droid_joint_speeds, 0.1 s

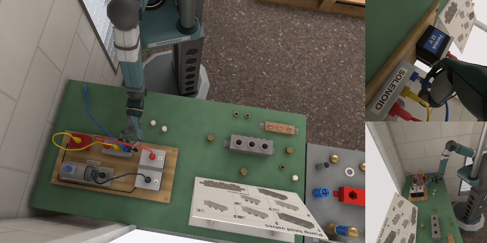R joints -70 55 114 -68 -80, 301 581 90, 82 52 -26, -53 85 2, 0, tips 18 35 106, 19 56 108, 7 44 63. Torso joints 700. Base. Camera 127 849 1174, -7 -29 -96, -97 23 1

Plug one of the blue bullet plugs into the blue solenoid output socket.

[0.00, 0.12, -0.09, -0.06, 0.01, 1.00, 0.000, 0.000, 0.000, 0.000, 0.000, 0.000, 0.000, 0.000, 0.000, 0.000, 0.000, 0.000, 0.00]
